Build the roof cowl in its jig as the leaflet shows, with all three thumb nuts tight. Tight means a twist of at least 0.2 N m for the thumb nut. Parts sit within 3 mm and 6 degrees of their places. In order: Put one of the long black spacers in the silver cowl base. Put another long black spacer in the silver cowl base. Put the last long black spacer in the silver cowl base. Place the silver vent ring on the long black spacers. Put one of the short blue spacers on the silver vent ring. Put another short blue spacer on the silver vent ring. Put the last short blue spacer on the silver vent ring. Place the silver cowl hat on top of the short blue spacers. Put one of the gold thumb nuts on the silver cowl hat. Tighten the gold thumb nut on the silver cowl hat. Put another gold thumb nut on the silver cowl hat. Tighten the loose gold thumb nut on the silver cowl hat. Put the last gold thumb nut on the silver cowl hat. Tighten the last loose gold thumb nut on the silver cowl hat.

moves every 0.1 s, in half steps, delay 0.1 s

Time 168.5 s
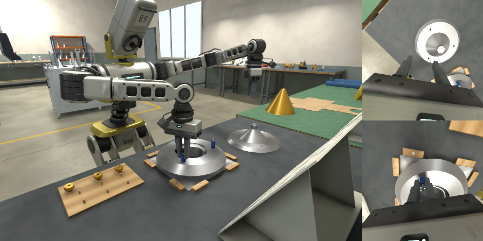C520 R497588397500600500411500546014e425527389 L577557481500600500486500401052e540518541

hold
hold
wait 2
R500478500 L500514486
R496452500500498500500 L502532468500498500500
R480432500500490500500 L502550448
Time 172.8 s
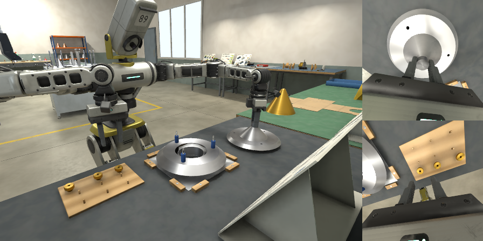C520 R439575398500600500415500447042e369525384 L577583462500600500489500401029e540528524

L464422478500508500500
L440434463500512500500
L423450453500514500500e494472483
L420458448500514500500e490472479
L417464450500514500500e489474473
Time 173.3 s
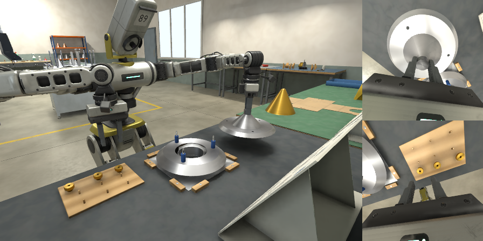C520 R439575398500600500415500447042e369525384 L564568453500600500481500402029e539521521

L416468448500514500500
L414474445500514500500
L412480445500514500500
L414486447500514500500
L412488447498516500500
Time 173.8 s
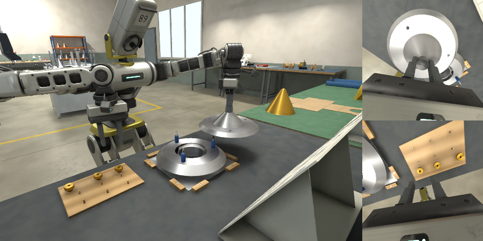C520 R439575398500600500415500447042e369525384 L540561439500600501468501405029e535516512

L412492445498516502500
L412494445500514502500
L414496445500514500500
L414496447500514500500
L423502453500512500500
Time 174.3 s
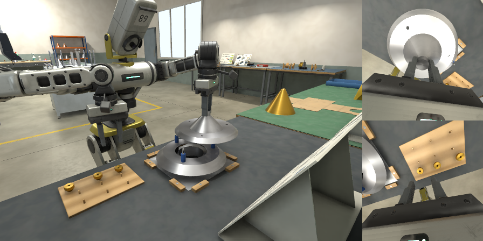C520 R439575398500600500415500447042e369525384 L516560425500600500455500411029e528515497

L436510460500510500500
L461518475500506500500
L481520490498504500500
L496512498
L500502500500500500500
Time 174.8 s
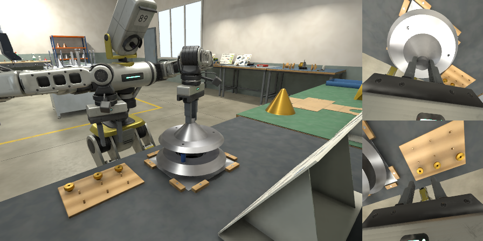C520 R439575398500600500415500447042e369525384 L504564418500600500449500414029e521516488

hold
hold
L500506500
L500516500
L500520502
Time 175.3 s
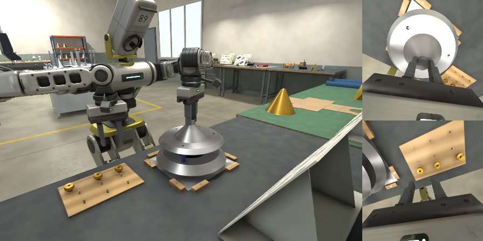C520 R439575398500600500415500447042e369525384 L504566417500600500449500414029e521517487

L500520502
L500520500
L500518500
L498510500
hold
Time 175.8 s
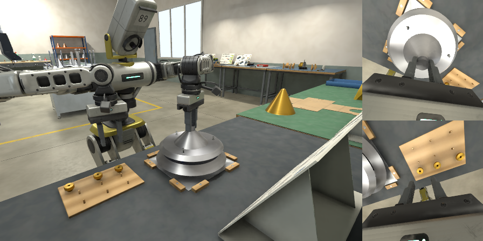C520 R439575398500600500415500447042e369525384 L504572417500600500449500414029e522520487

hold
L500502500500500500523
hold
hold
hold
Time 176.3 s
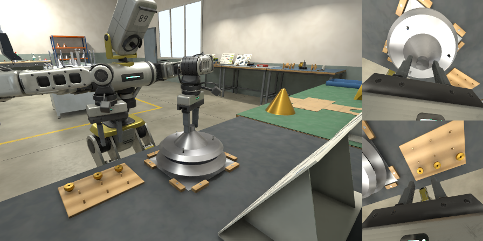C520 R439575398500600500415500447042e369525384 L504572417500600500449500414052e522520487

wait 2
R502498502500482500500 L500480502
R505500505500462500500 L503458506
R509512507502440500500 L519444528
R511532509502428500500 L534448552e530468550
R507566507500448500500 L548468572
